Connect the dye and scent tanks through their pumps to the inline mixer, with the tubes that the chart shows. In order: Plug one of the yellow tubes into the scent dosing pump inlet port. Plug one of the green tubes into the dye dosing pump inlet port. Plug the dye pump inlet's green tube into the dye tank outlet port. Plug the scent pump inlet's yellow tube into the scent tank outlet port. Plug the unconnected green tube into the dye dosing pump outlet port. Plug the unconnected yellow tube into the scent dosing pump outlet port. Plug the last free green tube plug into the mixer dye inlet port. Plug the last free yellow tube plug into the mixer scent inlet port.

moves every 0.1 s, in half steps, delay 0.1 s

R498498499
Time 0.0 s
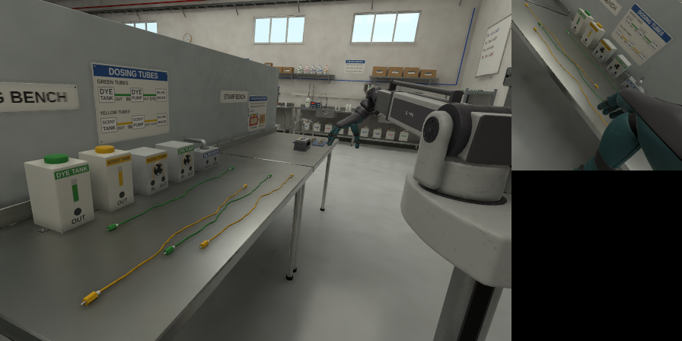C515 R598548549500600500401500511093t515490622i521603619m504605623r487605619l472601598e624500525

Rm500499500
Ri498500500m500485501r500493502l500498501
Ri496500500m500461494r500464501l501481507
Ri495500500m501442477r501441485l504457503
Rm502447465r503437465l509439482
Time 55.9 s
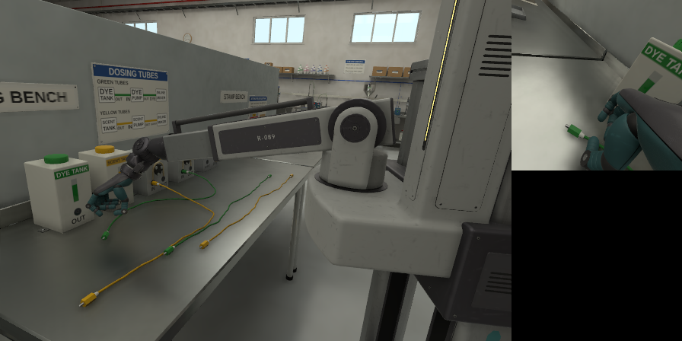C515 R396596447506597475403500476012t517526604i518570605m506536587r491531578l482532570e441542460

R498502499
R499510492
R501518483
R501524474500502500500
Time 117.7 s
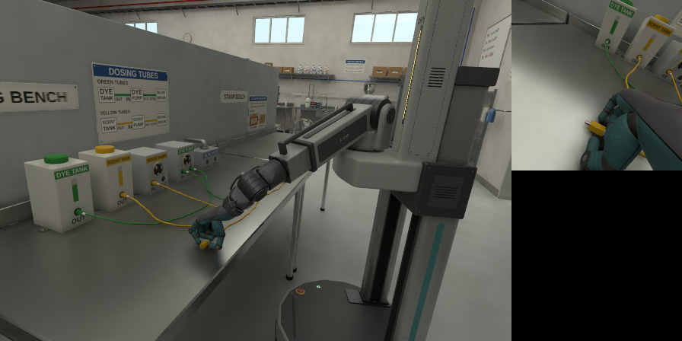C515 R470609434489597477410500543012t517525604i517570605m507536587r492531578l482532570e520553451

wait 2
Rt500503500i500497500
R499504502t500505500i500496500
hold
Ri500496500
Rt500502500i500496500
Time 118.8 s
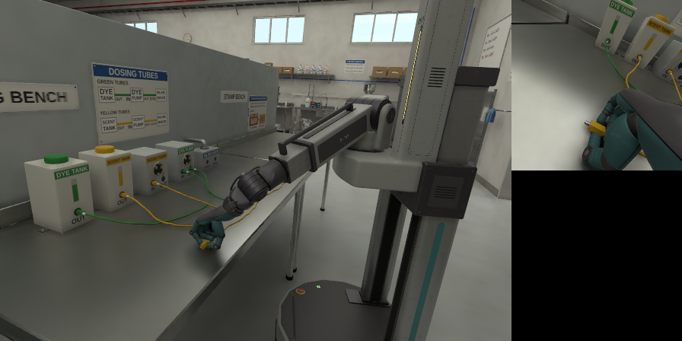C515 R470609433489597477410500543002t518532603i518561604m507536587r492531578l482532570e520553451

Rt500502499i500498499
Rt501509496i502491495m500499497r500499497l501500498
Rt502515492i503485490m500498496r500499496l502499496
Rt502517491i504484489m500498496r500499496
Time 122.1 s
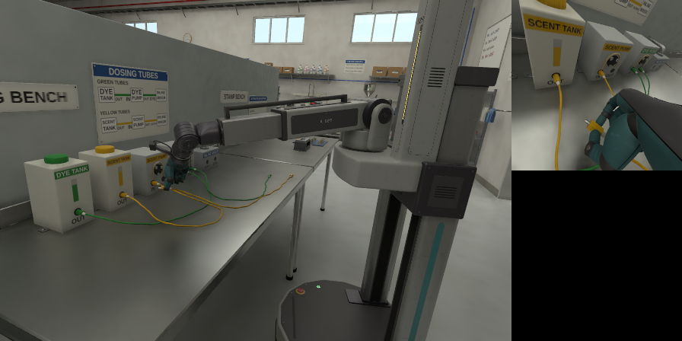C515 R428584485478596484479512597000t518536605i519558603m507533570r492529564l482531556e472530474

R496498588498536496500t501516487i503486492
R501500588498536496500t501517485i503485490l501500501
R505504590498536496500
R505508590498536496500
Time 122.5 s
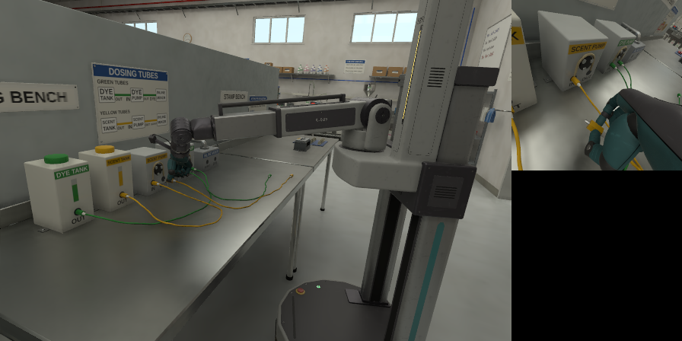C515 R428584504477597488507514599000t519536605i520558604m507533570r492529564l483531556e466529487

R503514589498536496500
R501520588498536496500
R501526582497530497500
R500532571498522499500
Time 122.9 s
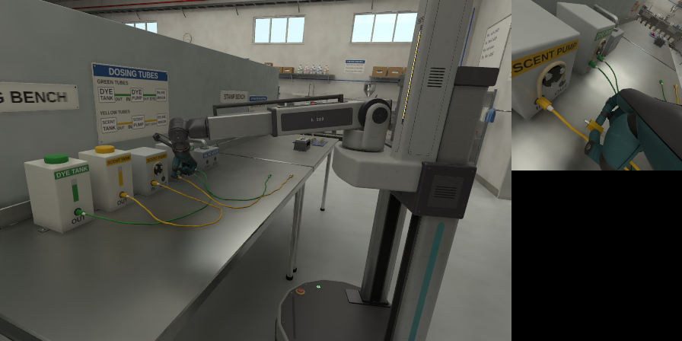C515 R429588524476597492533516593000t519536605i520558604m507533570r492529564l483531556e460532503

R499530554500512497500t501515486i502486492
R497524537501506498500t501517485i503485491
R499516523t500515486i502487492
R498506509500500500500t500511489i502491495l501500500
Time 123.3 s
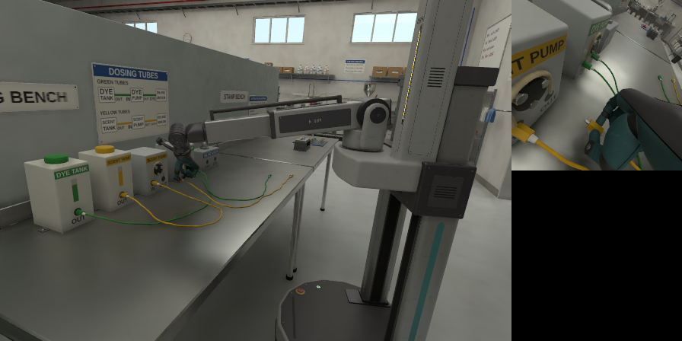C515 R429594532477597493539516591000t519536605i519558604m507533570r492529564l483531556e458537510

R499500502t499507492i501495498r500500498
hold
Rr500500499
Ri501492496
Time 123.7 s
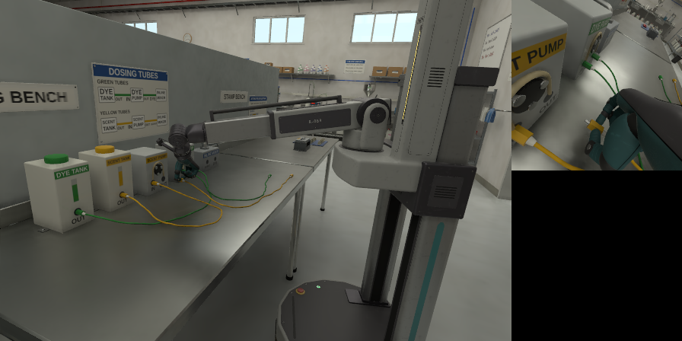C515 R429594532477597493539516591000t518537604i519561605m507533570r492529563l483531556e458537510

hold
R495502506
R484508515
R472514524498498499500
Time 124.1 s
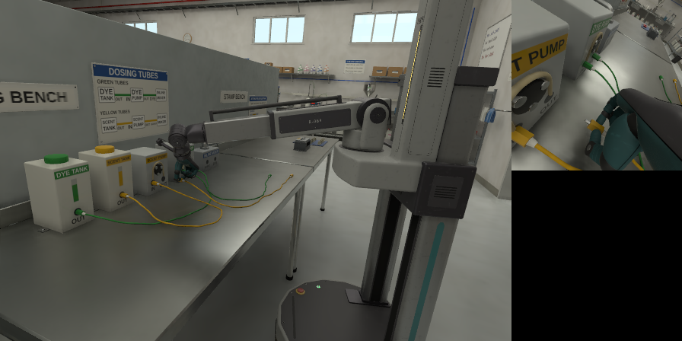C515 R428595534477597493539516591000t518536603i518560605m507533570r492529563l483531556e457538511

R463516529500496497500
R457512529500496497500
R454508526498496499500
R458504522
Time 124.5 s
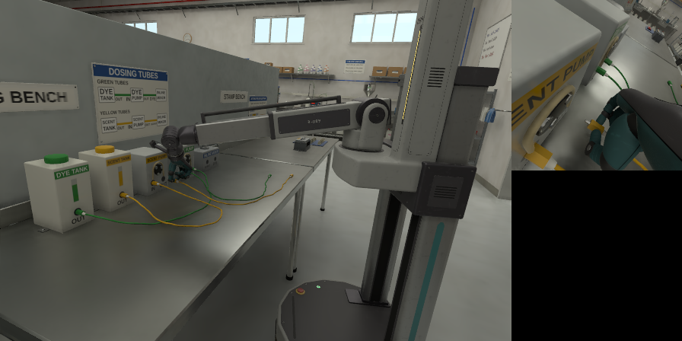C515 R419598540479597492536516592000t518536603i518560605m507533570r492529563l483531556e447540516

R469500515500498500500
R481500510
R486500507
R488500505
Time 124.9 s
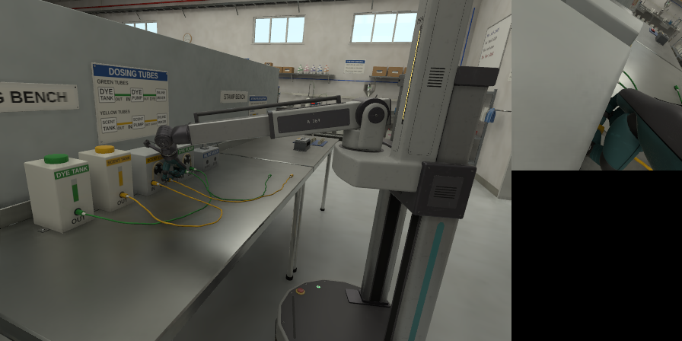C515 R413598542479597491535516592000t518536603i518560605m507533570r492529563l483531556e442541518

R489500507
R493500505
R495498503i502490495l501500501
Rt501509493i502489494
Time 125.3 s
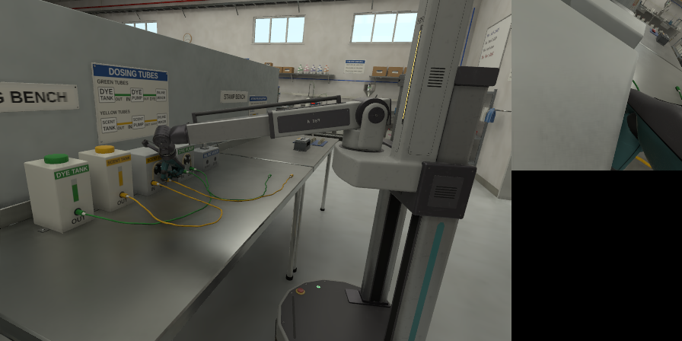C515 R412598543479597492535516592000t517536603i518561605m507533570r492529563l483531556e441541519

Rt502511492i503487493
Rt502513490i503485491
R496500502500502500500t503516489i503483489
R493500502500508500500t503517488i499483488
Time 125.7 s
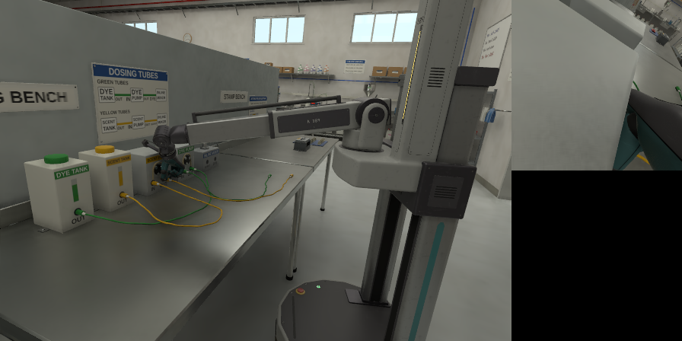C515 R412598543479597492536516592000t517536604i521559604m507533570r492529564l483531556e440541519

R490500505500510500500i502483489
R489500507500510500500t504517487
R488502505500512500500t504517486
R486502507500510500500
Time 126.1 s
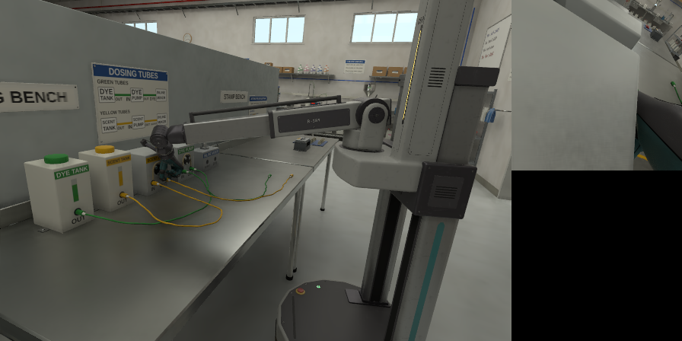C515 R411598543478597494543515589000t515536604i519559604m507533570r492529564l483531556e437541519

R485502508500508500500
R484500510500508500500
R484502510
R484504510498502499500t505516489i504482487
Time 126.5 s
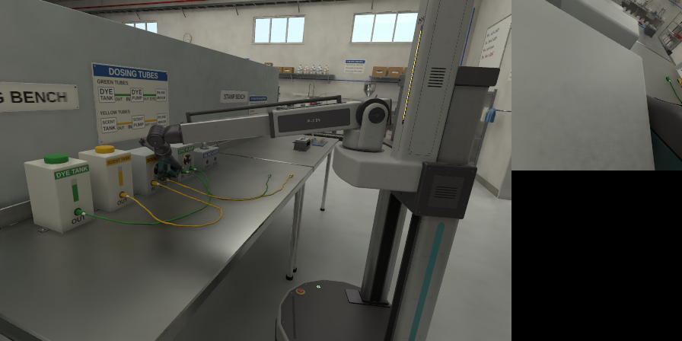C515 R409597543477597495548515587000t514537604i519560605m507533570r492529564l483531556e435541519

R499502502498500499500
hold
hold
hold
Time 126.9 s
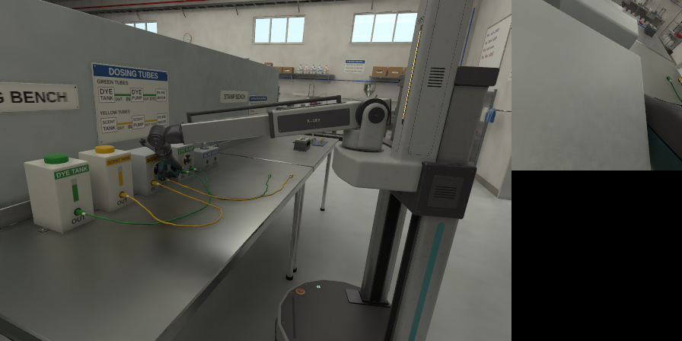C515 R410598543477597495547515587000t515537604i519559604m507533570r492529564l483531556e436541519

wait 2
R497502503
R499502502
R502502501
hold
